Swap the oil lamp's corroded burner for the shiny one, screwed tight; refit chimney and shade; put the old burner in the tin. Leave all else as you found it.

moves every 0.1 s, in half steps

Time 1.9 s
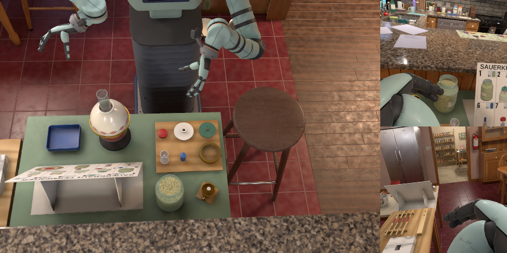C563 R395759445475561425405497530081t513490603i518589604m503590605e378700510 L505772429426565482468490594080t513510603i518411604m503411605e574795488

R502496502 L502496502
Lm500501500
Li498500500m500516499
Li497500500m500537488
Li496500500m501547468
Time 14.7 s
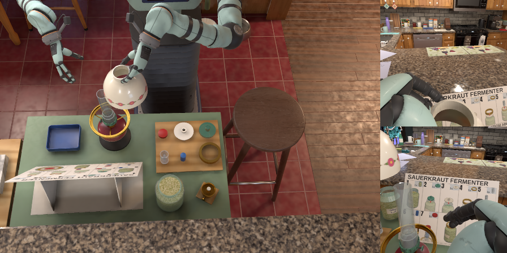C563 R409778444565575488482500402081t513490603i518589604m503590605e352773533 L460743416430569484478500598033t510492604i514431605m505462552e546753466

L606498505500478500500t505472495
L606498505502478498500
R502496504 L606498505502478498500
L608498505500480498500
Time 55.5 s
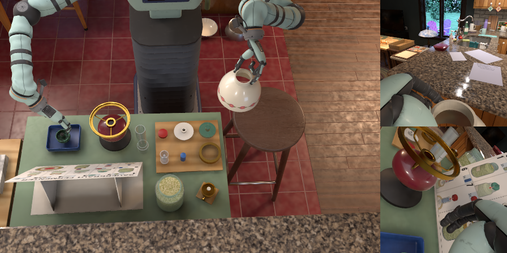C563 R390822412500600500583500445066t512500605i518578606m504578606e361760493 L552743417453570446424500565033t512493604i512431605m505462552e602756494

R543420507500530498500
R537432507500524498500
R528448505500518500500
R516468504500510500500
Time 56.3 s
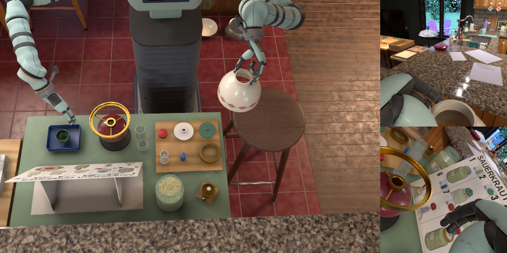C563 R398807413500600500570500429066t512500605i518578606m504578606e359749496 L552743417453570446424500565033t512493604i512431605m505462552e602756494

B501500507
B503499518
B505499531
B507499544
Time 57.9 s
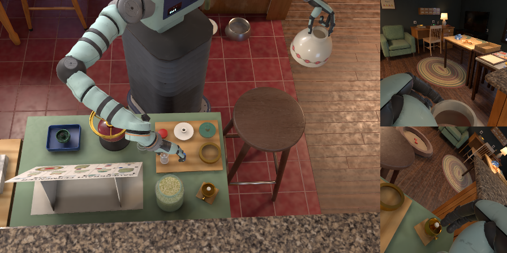C563 R496807375500600500598500482066t512500605i518578606m504578606e415749421 L620743466492570429401500511033t512492604i512431605m505462552e617756558

hold
hold
hold
hold
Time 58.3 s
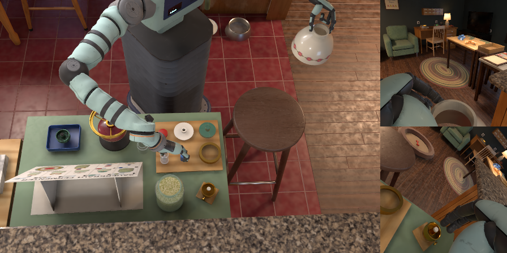C563 R497807375500600500599500483066t512500605i518578606m504578606e417749420 L620743467494570429400500509033t512492604i512431605m505462552e617756559

hold
R530496487500512500500
R558496471500524500500
R573496462498530500500
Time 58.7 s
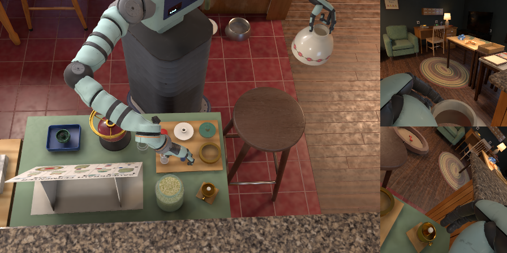C563 R504807371500600501597500474066t512500605i518578606m504578606e422751417 L620743467493570429400500509033t512492604i512431605m505462552e617756559

R579496459498534500500
R581498459498536500500
R577504463498536500500
R564516469496536500500
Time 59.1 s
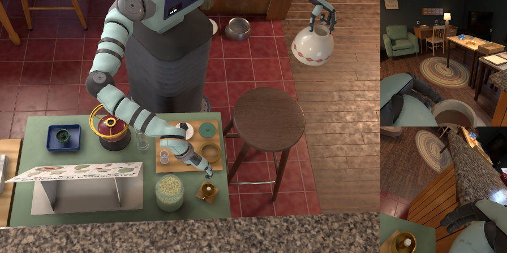C563 R521808362500600502587501450066t512500605i518578606m504578606e440754412 L620743467493570429400500509033t512492604i512431605m505462552e617756559

R551530474496536500500
R539546480498536500500
R528558487498536500500
R513574493496536500500
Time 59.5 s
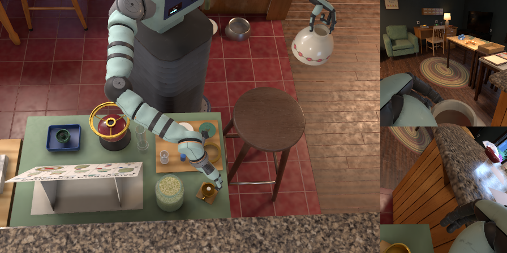C563 R531818357500600501570501429066t512500605i518578606m504578606e452759412 L620743467493570429400500509033t512492604i512431605m505462552e617756559

R504582498496534500500e536536506 Lt501472495
R500572502498530500500e533532508
R498556502498524500500
R498530504498512500500
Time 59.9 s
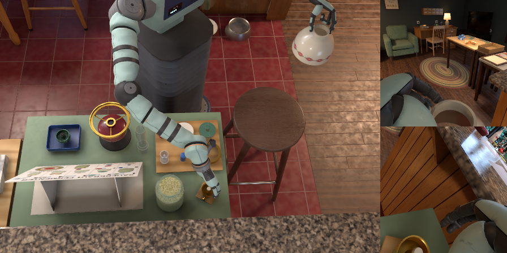C563 R531835357500600500552501415066t512500605i518578606m504578606e458766413 L620743467493570429400500509033t510493604i512431605m505462552e617756559

R498508504
Lt504471495
hold
R500500502
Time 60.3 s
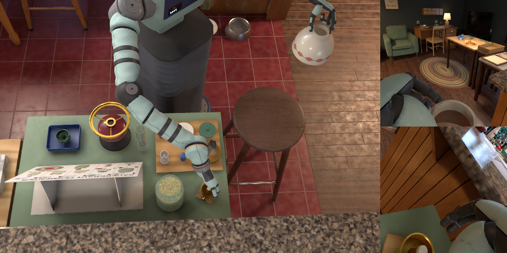C563 R531836357500600500551500414066t512500605i518578606m504578606e459767414 L620743467493570429400500509033t510493604i512431605m505462552e617756559

R500522504
R500544504
R500548502
R500538502
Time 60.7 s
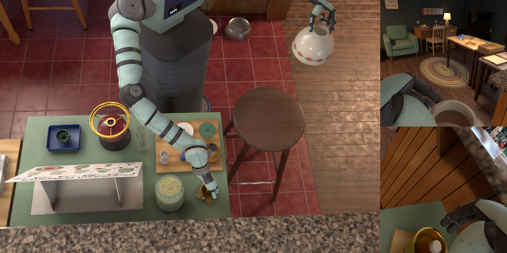C563 R532844357500600500551500414066t512500605i518578606m504578606e462772415 L620743467493570429400500509033t510493604i512431605m505462552e616756559

R498520504
hold
hold
Rt500501500i500498500m500498500
